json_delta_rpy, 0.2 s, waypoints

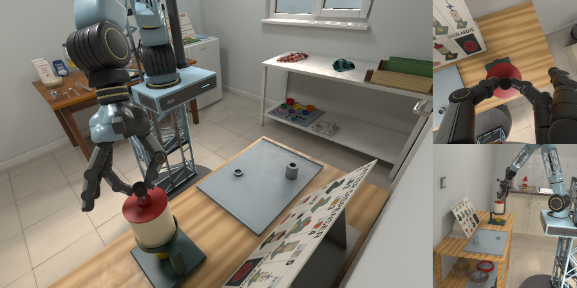R 556 -418 1074, 34 -20 -92, -44 -90 3, 20, tips 0 -22 175, 30 96 176, 0 21 178, -30 96 176. Camera 935 -530 1418, -59 55 -59, 72 69 -7

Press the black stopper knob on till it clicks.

{"arm": {"position": {"x": -0.7, "y": 0.6, "z": -4.1}, "grip": 0.03, "thumb": {"thumb_x": 0.0, "thumb_y": 26.7, "thumb_z": -12.0}, "index": {"index_x": 0.0, "index_y": 0.3, "index_z": -0.1}, "middle": {"middle_x": 0.0, "middle_y": -41.3, "middle_z": -22.0}, "ring": {"ring_x": 0.0, "ring_y": -0.4, "ring_z": 0.2}}}
